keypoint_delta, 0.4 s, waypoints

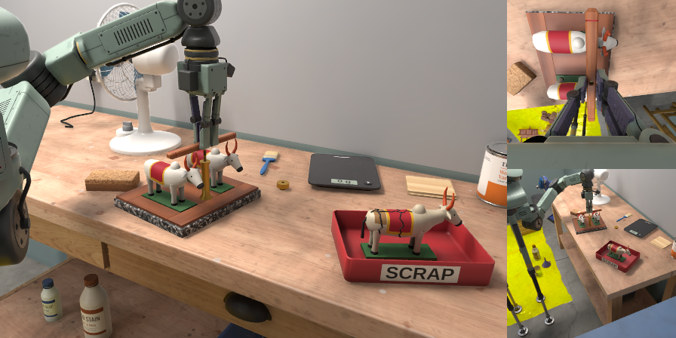R -95 260 837, 0 100 -1, 79 -1 -62, 15. Base. Camera 417, 1 36 93, 100 -2 0

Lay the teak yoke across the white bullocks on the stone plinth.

R500511496506499500495500508
